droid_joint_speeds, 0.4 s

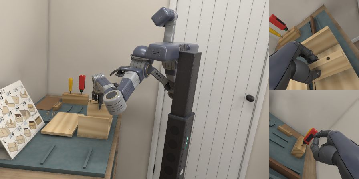R joints 83 36 -80 127 51 -58 -5, 463 -159 256, 43 25 -87, 75 43 49, 0, tips 33 78 95, 29 110 122, 5 40 64, -10 37 59, -22 38 55. L joints 92 63 -102 124 76 -59 -23, 351 190 147, 2 -4 -100, -60 80 -5, 10, tips 15 -31 125, 24 -55 126, 6 -58 126, -10 -43 56, -22 -42 51. Torso joints 684. Base. Camera -579 1437 678, 47 -85 -25, -85 -51 10

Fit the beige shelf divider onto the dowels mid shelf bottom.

[0.00, 0.00, 0.00, 0.00, 0.00, 0.00, 0.00, 1.00, 0.000, 0.000, 0.000, 0.000, 0.000, 0.000, 0.000, 0.000, 0.000, 0.000, 0.000, 0.000, 0.000, 0.000, 0.000, 0.00, 0.00, 0.00, 0.00, 0.00, 0.00, 0.00, 1.00, -0.007, 0.041, 0.012, 0.006, -0.029, 0.011, 0.002, -0.013, 0.006, 0.000, 0.000, 0.000, 0.000, 0.000, 0.000, 0.000, 0.000, 0.000, 0.000]
